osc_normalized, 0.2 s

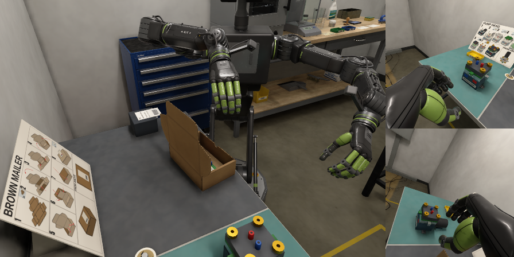R 631 -46 334, 38 16 -91, 91 8 40, 40, tips 15 19 124, 21 74 125, 4 74 125, -13 75 122, -28 77 109. L 697 223 201, 12 -68 -72, -99 -8 -9, 42, tips 15 -18 124, 21 -75 125, 4 -76 125, -12 -76 122, -28 -78 109. Base. Camera 1263 -89 687, -82 -10 -56, -10 99 -3

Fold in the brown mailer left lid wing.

[-0.001, -0.014, 0.000, 0.000, 0.000, 0.000, 0.17, 0.000, 0.000, 0.000, 0.000, 0.000, 0.000, 0.000, 0.000, 0.000, 0.000, 0.000, 0.000, 0.000, 0.000, 0.000, 0.001, -0.011, 0.000, 0.000, 0.000, 0.000, 0.12, 0.000, 0.000, 0.000, 0.000, 0.000, 0.000, 0.000, 0.000, 0.000, 0.000, 0.000, 0.000, 0.000, 0.000, 0.000, 0.001, 0.040, -0.029]
